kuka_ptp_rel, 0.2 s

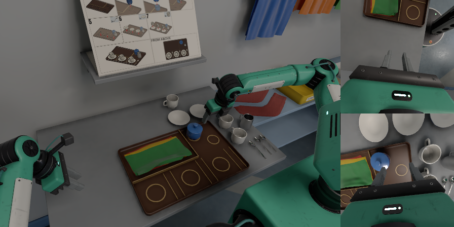R joints 110 33 -100 112 -89 81 -101, 553 -91 114, 25 1 -97, 0 -100 -1, 67. L joints 71 90 -55 103 122 -96 -71, 444 487 156, 1 -49 -87, -100 0 -1, 30. Torso joints 476. Base. Camera -1 461 774, 65 -39 -65, -46 -88 8

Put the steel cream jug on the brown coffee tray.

R: PTP_REL {A1 0.58, A2 5.83, A3 -0.34, A4 1.97, A5 2.27, A6 1.21, A7 -4.25}
R: GRIP(74.7)
L: PTP_REL {A1 -0.02, A2 -0.02, A3 -0.02, A4 -0.12, A5 0.01, A6 -0.03, A7 -0.09}
